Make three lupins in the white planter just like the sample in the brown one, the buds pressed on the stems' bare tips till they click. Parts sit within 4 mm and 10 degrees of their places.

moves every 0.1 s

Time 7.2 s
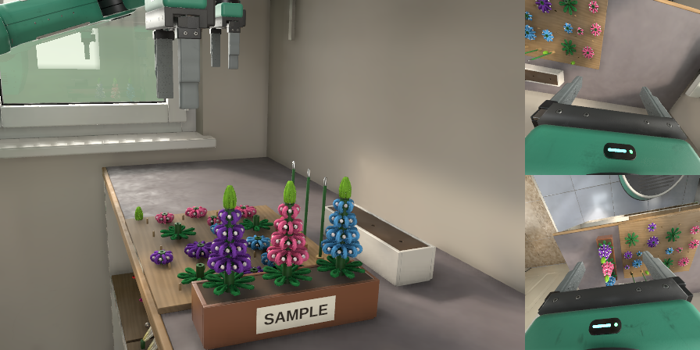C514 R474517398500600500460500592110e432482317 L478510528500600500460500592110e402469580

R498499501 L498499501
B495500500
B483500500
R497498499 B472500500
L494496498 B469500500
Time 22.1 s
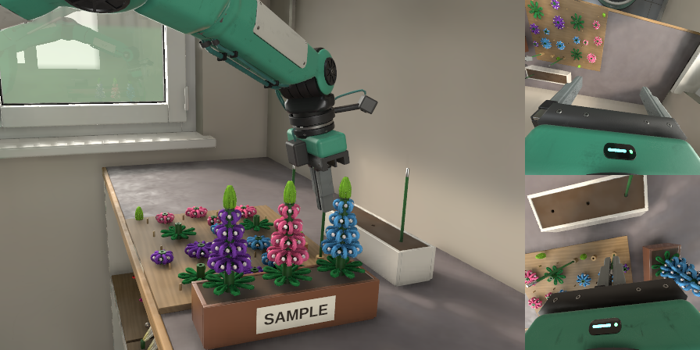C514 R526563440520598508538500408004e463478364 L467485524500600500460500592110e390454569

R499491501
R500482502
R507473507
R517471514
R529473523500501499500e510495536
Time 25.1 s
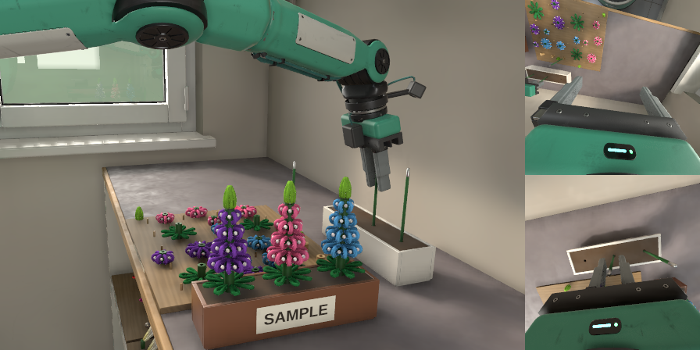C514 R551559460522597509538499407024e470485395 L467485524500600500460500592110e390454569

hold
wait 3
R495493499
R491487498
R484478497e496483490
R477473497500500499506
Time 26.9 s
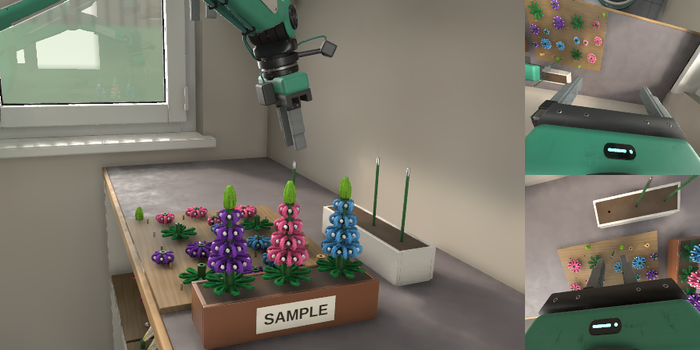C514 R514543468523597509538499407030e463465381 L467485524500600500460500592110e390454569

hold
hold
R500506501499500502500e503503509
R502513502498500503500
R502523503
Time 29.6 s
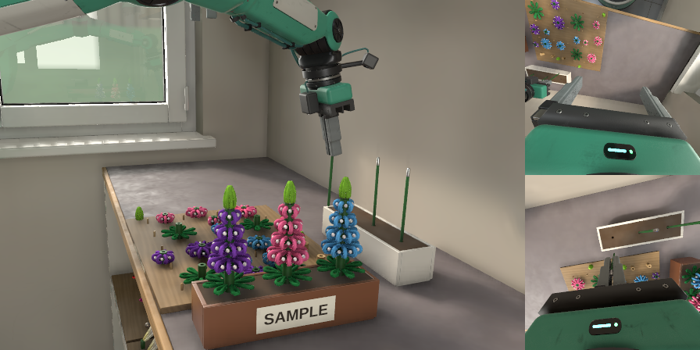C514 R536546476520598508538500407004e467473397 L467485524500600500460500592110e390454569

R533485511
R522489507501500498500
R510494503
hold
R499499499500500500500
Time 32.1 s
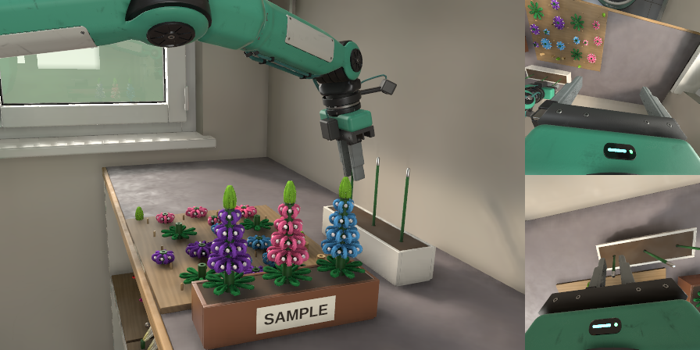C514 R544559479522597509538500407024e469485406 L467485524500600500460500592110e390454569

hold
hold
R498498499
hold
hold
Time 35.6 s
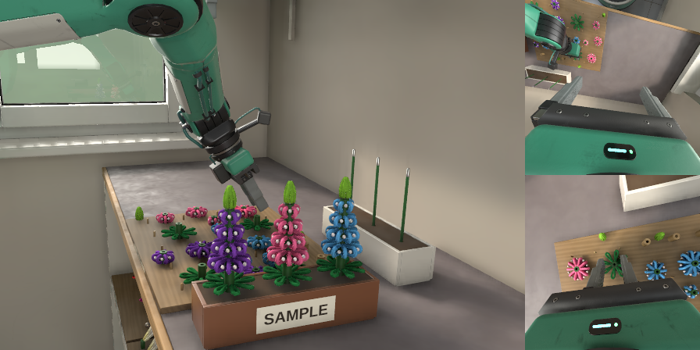C514 R499577483546587519537500407030e469482391 L467485524500600500460500592110e390454569

R499517499
R499515500
R499510500
hold
R499500499
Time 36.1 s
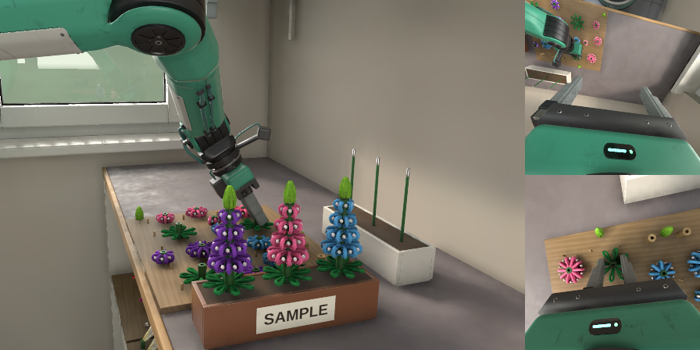C514 R499583483546587519538500407030e470487392 L467485524500600500460500592110e390454569

Re500499502
R499499500500500500470
hold
R499499500
hold
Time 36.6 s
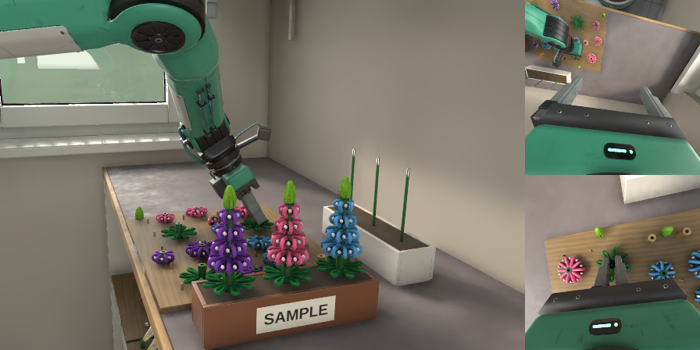C514 R499583483546587519538500407011e470486392 L467485524500600500460500592110e390454569

hold
hold
R499491500
R500482499
R504472495e497485493
R510468489e495480485
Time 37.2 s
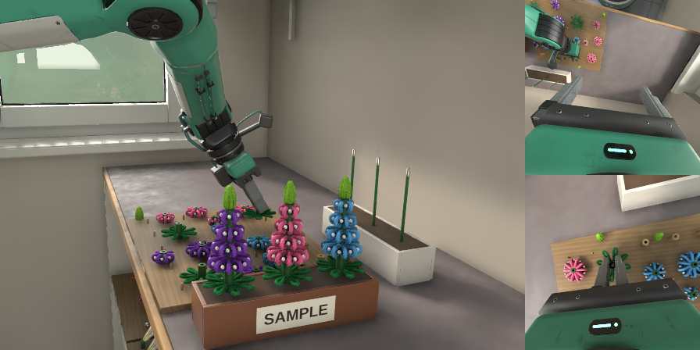C514 R500575481546587519538500407011e469483390 L467485524500600500460500592110e390454569

R521467479e494482478
R529470471e493487471
R534472466e492490469
R535473466e492493472
R535472466500500500500e492493475
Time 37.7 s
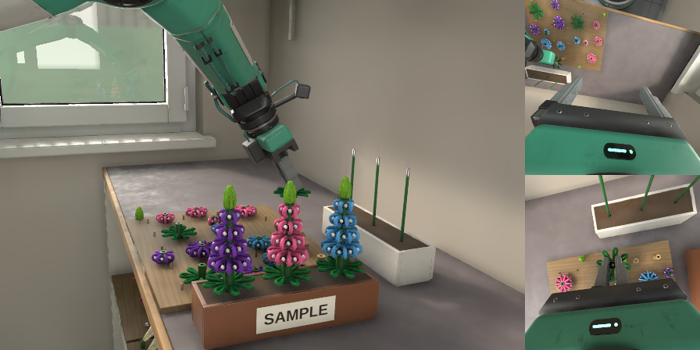C514 R517561466546587519538500407011e465475376 L467485524500600500460500592110e390454569

R534472467
R534472467
R534473467
R534473466
R533473466e495499488
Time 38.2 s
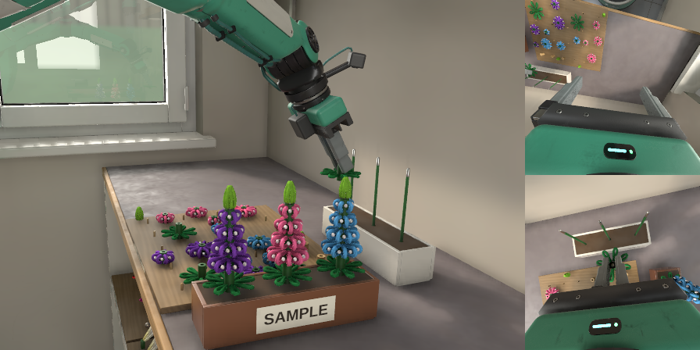C514 R536547450546587519538500407011e462474364 L467485524500600500460500592110e390454569

R532472468e497498493
R530474470e498500495
R523480477e500501499
R515487485
R506493494
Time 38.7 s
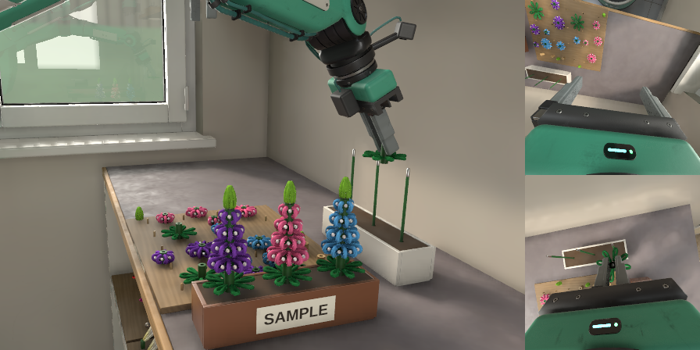C514 R549537438546587519538500407011e460473360 L467485524500600500460500592110e390454569

hold
R498498500
hold
hold
R499499501
R504499503500500501500
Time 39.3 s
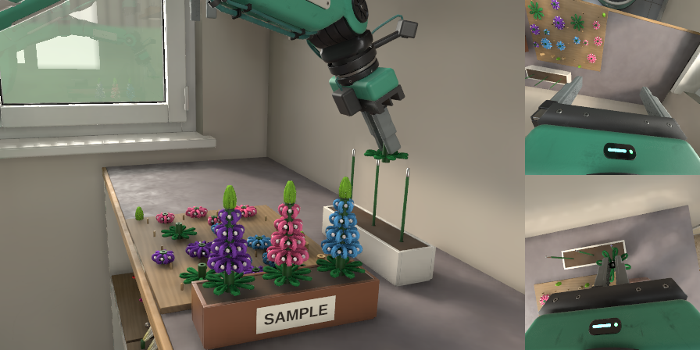C514 R549537438547586519538500407011e460473360 L467485524500600500460500592110e390454569

R512498506
R518498508
R519499508
R516500507
R510500505
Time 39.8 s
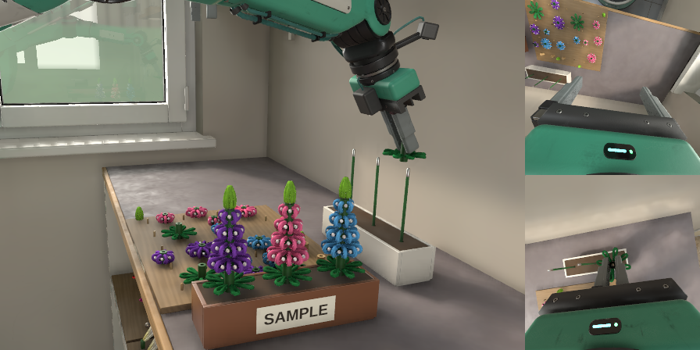C514 R558537441545587519538500407011e463475368 L467485524500600500460500592110e390454569

R505502502
R501503501
R499505501
R498506500
R499508500
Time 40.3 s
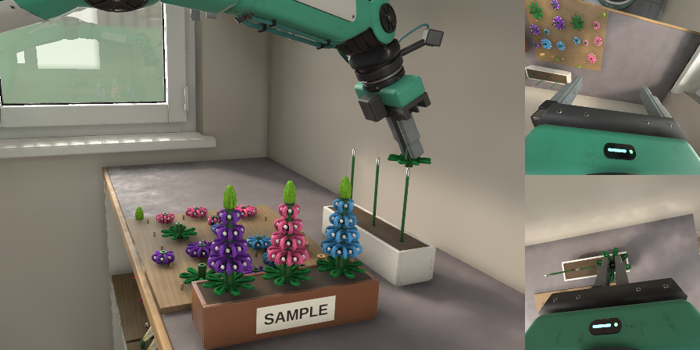C514 R560540442546587519538500407011e464477370 L467485524500600500460500592110e390454569

R499510501
R499517501
R499527501
R499538501
R499546501e506519510
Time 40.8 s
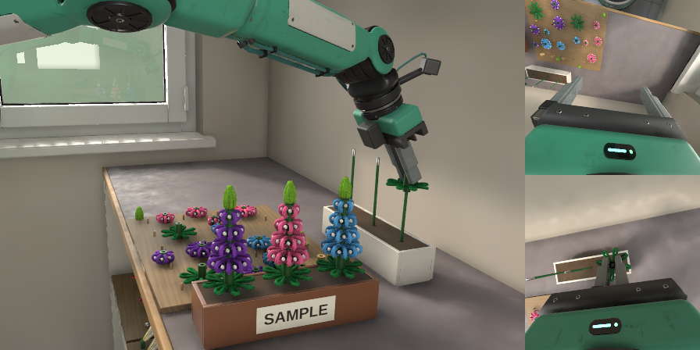C514 R560552442546587519538500407011e466483371 L467485524500600500460500592110e390454569

R499546500e506521510
R499539500e506521510
R498528501
R498514501
R499505501499500499513
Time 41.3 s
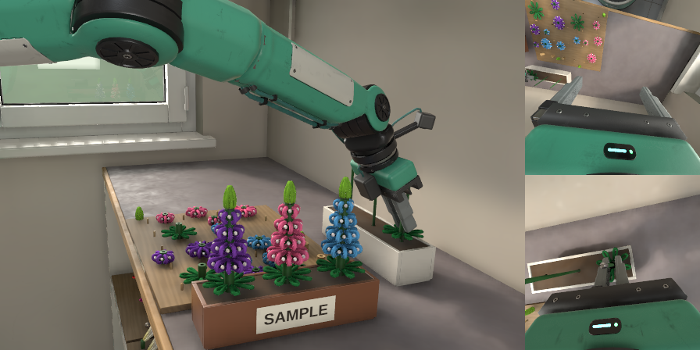C514 R560570442545587519538501407011e468490374 L467485524500600500460500592110e390454569

R499501500
hold
hold
hold
hold
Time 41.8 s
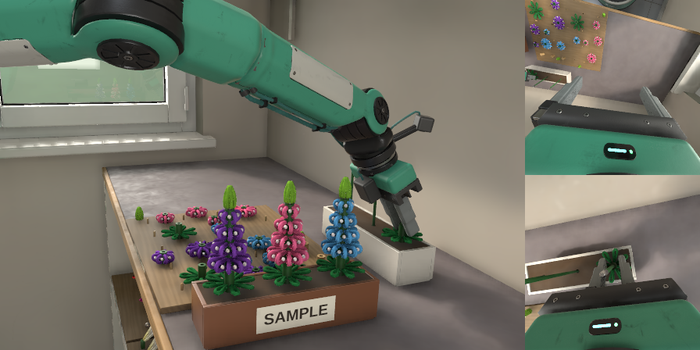C514 R560571442546587518538500407024e468490374 L467485524500600500460500592110e390454569

hold
hold
R498497501
hold
R498498501
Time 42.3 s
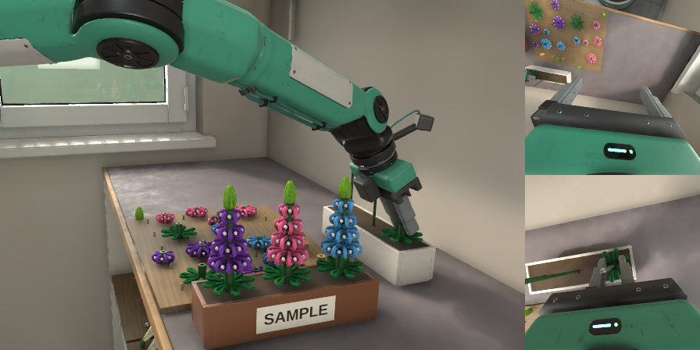C514 R560571442546587518538500407024e468490374 L467485524500600500460500592110e390454569

hold
hold
R493492499
R486485496500500500506
R476477494
R467476495
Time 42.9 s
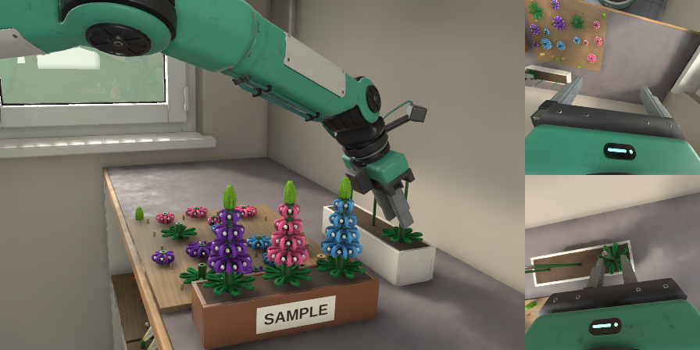C514 R555566441546587518538500407030e466486369 L467485524500600500460500592110e390454569

R456485501e489489475
R448498507e490499476
R444507507e491501479
R444509502
R443510495
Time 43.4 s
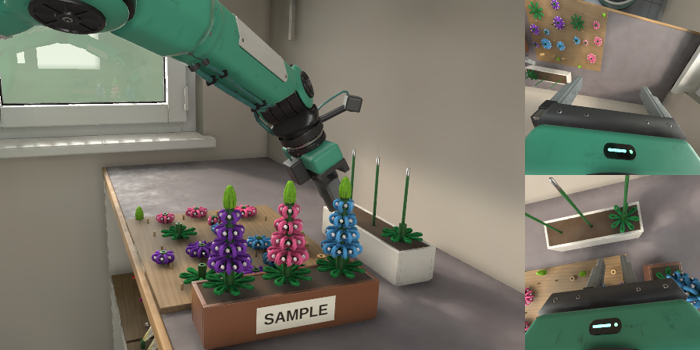C514 R529565441546587518538500407030e460483355 L467485524500600500460500592110e390454569

R443510490e486511471
R443510486e484518468
R445511483e483516470
R446511482e482511472
R445511483e482510475
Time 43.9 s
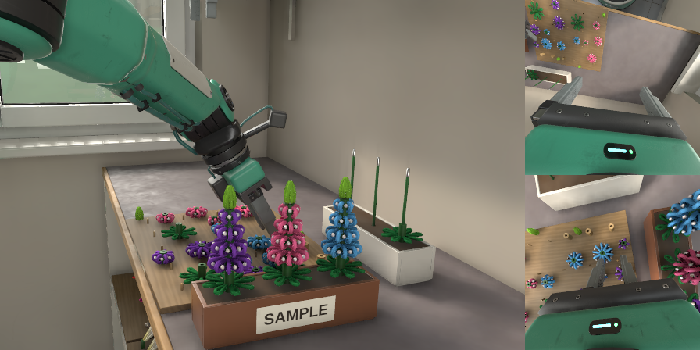C514 R501570432546587519538500407030e451489338 L467485524500600500460500592110e390454569

R446510484500500500500e482509476
R450510484
R461507488
R474505492e490512488
R487502497e495509494
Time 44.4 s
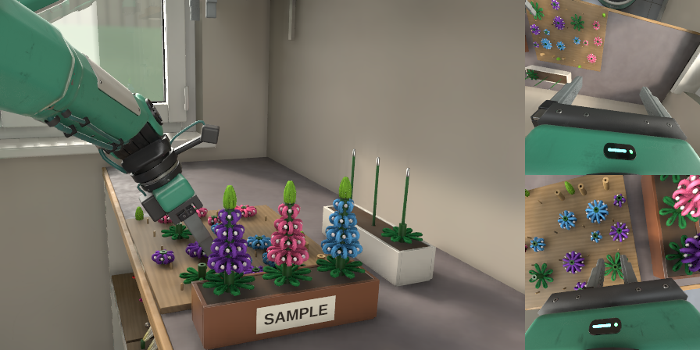C514 R479574425546587519538500407030e443494327 L467485524500600500460500592110e390454569

Re499505499
hold
hold
hold
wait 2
R499500500
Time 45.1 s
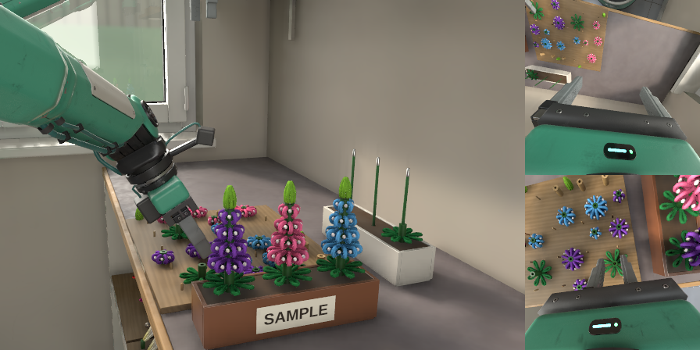C514 R478575424546587519538500407030e442496327 L467485524500600500460500592110e390454569

hold
hold
hold
R499503501
R500508500
R500513500
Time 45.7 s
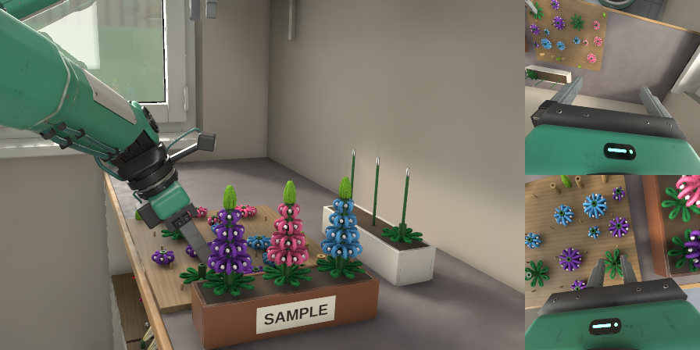C514 R479577424546587519538500407030e442496327 L467485524500600500460500592110e390454569

R500516500
R500514500
R499510500
hold
hold
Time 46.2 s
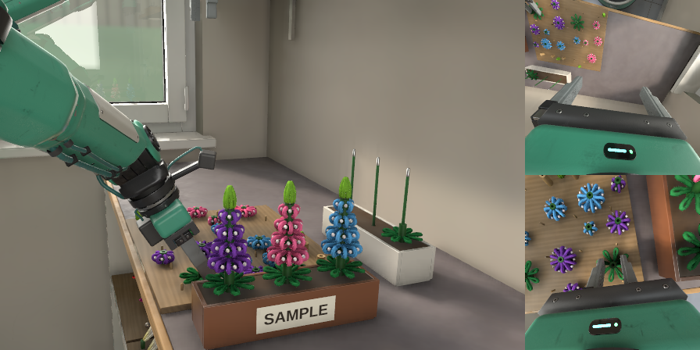C514 R479583424546587519538500407030e444499328 L467485524500600500460500592110e390454569

hold
R499499501500500500470
hold
hold
R499499500
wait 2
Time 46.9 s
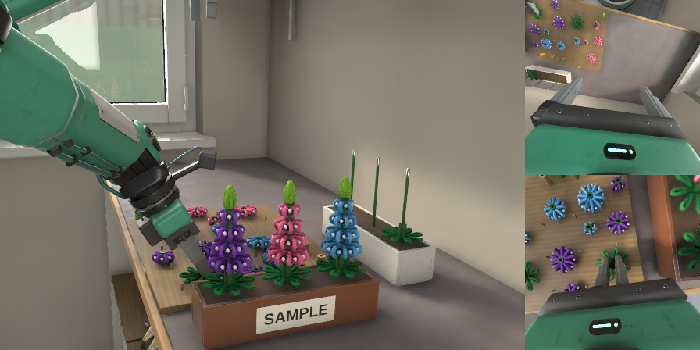C514 R479583424546587519538500407011e444499328 L467485524500600500460500592110e390454569

hold
hold
R498491500
R500481501
R506471504e500488501
R514467509
